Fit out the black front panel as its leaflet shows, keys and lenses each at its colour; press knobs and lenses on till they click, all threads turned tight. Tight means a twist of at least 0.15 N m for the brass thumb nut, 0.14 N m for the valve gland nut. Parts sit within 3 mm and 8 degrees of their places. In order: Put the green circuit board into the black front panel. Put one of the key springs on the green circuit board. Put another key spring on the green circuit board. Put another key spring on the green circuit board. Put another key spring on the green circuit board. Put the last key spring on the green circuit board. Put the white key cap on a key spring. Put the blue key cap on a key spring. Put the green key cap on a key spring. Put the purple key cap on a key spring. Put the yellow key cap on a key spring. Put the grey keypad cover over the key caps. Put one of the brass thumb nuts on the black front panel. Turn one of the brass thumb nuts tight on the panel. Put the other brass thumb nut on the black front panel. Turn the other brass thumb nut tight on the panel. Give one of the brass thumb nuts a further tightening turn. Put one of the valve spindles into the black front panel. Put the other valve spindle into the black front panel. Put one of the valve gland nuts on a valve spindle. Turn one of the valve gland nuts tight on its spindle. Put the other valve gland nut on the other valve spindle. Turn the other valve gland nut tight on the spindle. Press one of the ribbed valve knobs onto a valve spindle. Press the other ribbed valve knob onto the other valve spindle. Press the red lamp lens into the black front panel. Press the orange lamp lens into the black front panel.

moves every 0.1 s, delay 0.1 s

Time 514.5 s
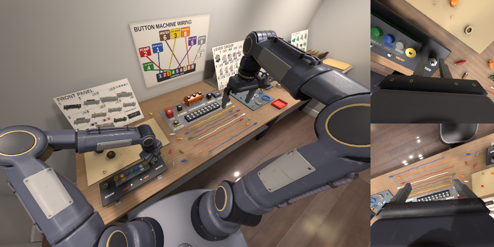C549 R555591355500600500405500470110e568537278 L458664325500600500533500594033e399568289

L500499499500446500500
L499500499500446500500
L500499499500445500500
L500499499500447500500e511489497
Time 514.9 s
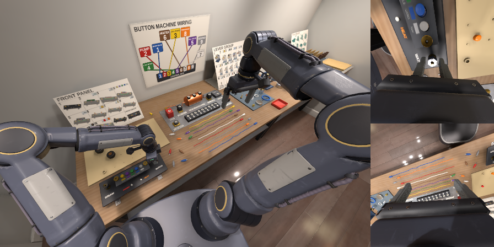C549 R555591355500600500405500470110e568537278 L458664325500600500455500589033e404562287

L500499500500446500500
L500500499500446500500
L500499499500447500500e512489497
L500499498500446500500
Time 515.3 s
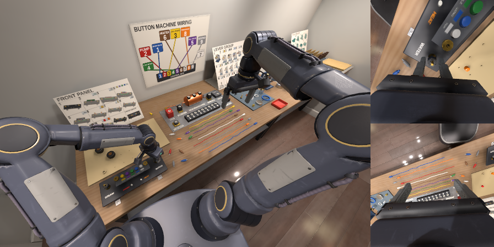C549 R555591355500600500405500470110e568537278 L458664325500600500404500529033e410557286

L499499499500447500500
L500499499500446500500
L500499499500447500500e513492497
L500499499501447500500
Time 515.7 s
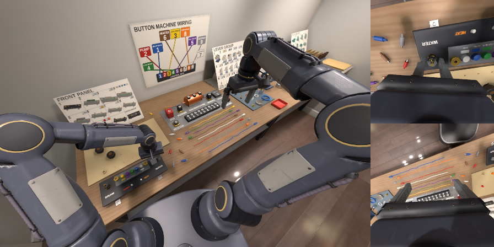C549 R555591355500600500405500470110e568537278 L458664325500600500413500451033e416553284

L499500499500447500500
L500500499500446500500
L500499500500445500500e515493498
L500499499500446500500
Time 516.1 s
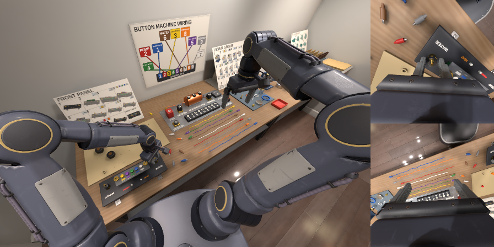C549 R555591355500600500405500470110e568537278 L458664325500600500475500403033e423549283

L499499499500450500500
L500499499500469500500
L500499499501489500500
hold
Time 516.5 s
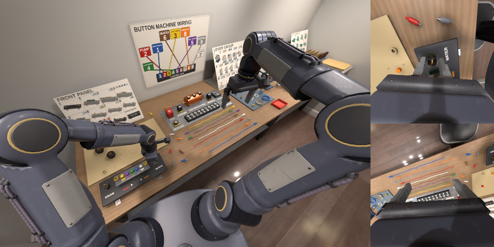C549 R555591355500600500405500470110e568537278 L458664325500600500523500403033e427547282

L499500499500501500467
hold
hold
hold
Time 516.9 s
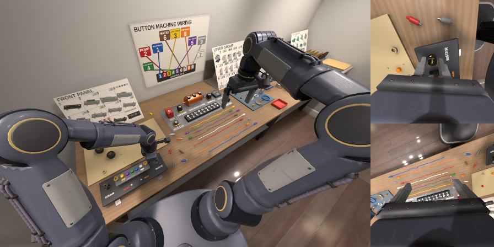C549 R555591356500600500405500470110e568537278 L458664325500600500522500403022e427547282

hold
hold
L500499499500503500500
L500499499500521500500
L500499499500541500500e485507503
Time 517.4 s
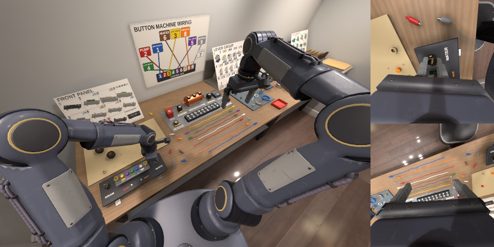C549 R555591356500600500405500470110e568537278 L458664325500600500517500401021e426548282

L500499499500550500500
L500499499500552500500
L500499499500552500500
L500499499500552500500e483509504
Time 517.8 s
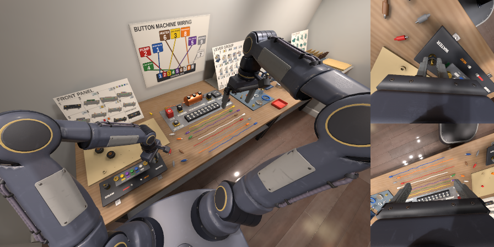C549 R555591355500600500405500470110e568537278 L458664325500600500446500416021e419551283

L500499499500552500500
L500499499500551500500
L500499499500551500500
L500499499500552500500e484511504
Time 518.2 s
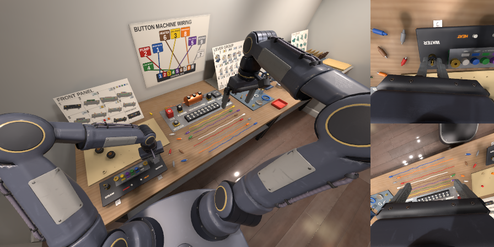C549 R555591355500600500405500470110e568537278 L458664325500600500403500478021e413555285

L500499499500551500500
L500499499500552500500
L500499499500552500500
L500499499500552500500e485513504
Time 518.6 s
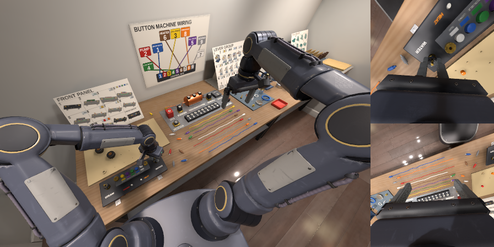C549 R555591355500600500405500470110e568537278 L458664325500600500414500551021e407559286

L500499499500553500500
L500499499500552500500
L500499499500552500500
L500499499500551500500e488514503
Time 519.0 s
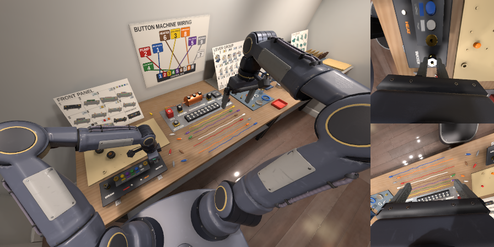C549 R555591355500600500405500470110e568537278 L458664325500600500475500597021e402565288

L500499499500551500500
L500499499500552500500
L500499499500553500500e489514504
L500499499500552500500
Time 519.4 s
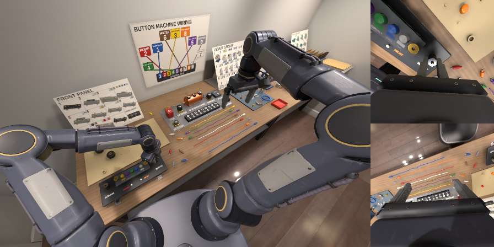C549 R555591355500600500405500470110e568537278 L458664325500600500550500586021e397571290

L500499499500551500500
L500499499500551500500e491514503
L500499499500552500500
L500499499500549500500
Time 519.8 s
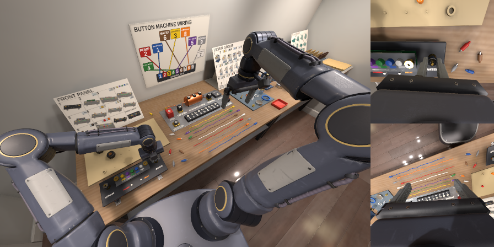C549 R555592355500600500405500470110e568537278 L458664325500600500596500527021e394577291

L500499499500531500500
hold
hold
hold
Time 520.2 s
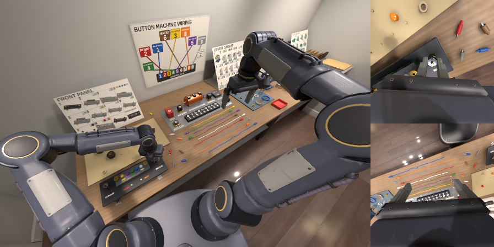C549 R555592355500600500405500470110e568537278 L458664325500600500600500492022e393578291

L500499499500502500511
hold
hold
hold
hold
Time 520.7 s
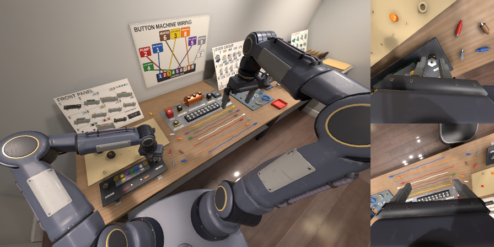C549 R555592355500600500405500470110e568537278 L458664325500600500600500491033e393578291

hold
L500486498e497497495
L497474499500498500527
L485471501500488500500
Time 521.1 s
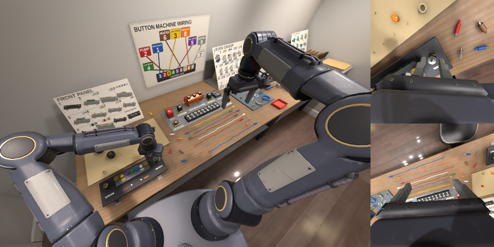C549 R555591355500600500405500470110e568537278 L457658325500600500600500492033e392576289

L471476503500477500500
L459485505500468499500
L452494507500462500500
L449499507500460500500e487492473
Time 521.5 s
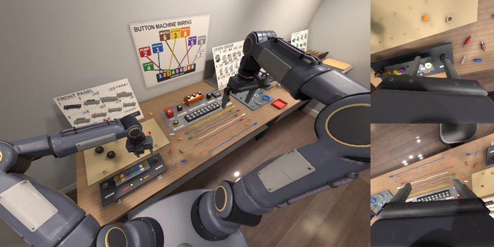C549 R555591355500600500405500470110e568537278 L441652327500600500594500535060e387569276

L450500506500461500500e489495476
L449500506500460500500e492495478
L451499507500460501500e495495482
L450499507500460501500
